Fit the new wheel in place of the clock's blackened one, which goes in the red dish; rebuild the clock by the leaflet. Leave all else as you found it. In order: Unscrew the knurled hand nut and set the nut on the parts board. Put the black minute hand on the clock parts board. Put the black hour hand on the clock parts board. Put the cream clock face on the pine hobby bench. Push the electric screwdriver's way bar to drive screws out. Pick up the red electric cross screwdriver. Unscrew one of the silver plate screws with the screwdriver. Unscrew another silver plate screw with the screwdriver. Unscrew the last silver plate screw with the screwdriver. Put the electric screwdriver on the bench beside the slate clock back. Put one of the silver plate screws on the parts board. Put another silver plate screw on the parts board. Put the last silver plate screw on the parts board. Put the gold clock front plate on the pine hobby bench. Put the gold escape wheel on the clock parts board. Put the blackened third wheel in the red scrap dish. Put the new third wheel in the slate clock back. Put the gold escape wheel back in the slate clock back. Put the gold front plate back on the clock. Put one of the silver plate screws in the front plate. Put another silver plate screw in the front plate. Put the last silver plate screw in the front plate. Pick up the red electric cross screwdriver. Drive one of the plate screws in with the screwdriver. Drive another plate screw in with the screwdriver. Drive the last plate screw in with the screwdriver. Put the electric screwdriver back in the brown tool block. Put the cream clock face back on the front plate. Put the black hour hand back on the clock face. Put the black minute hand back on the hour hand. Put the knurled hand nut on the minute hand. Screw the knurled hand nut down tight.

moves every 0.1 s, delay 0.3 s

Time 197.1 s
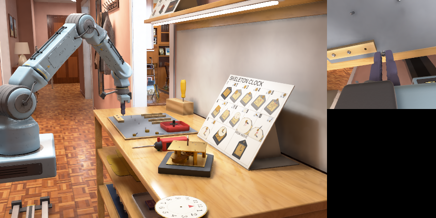C510 R451582651500600500532500405008e416481600

R526495443
R526495444
R527495443
R526495445
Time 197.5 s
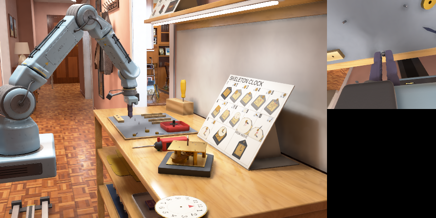C510 R462580627500600500532500405008e421473585

R525496444
R526495444
R526495443
R526495443
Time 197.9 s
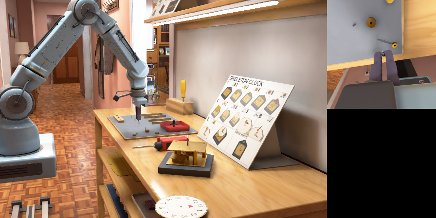C510 R473578603500600501532500405008e426469571

R526495444
R526495443
R525496443
R525496444e511505468
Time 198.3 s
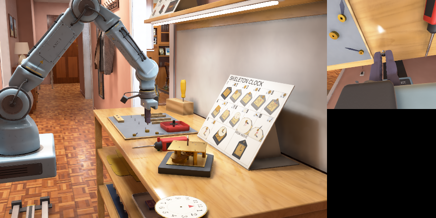C510 R484576578500600501532500405008e430467557

R525496445e511506468
R526495444
R526495444
R523496448
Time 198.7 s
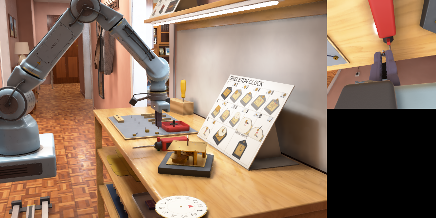C510 R495574554500600501532501405008e435469543

R521497453499500500500
R515503467
R508509483
R503507493
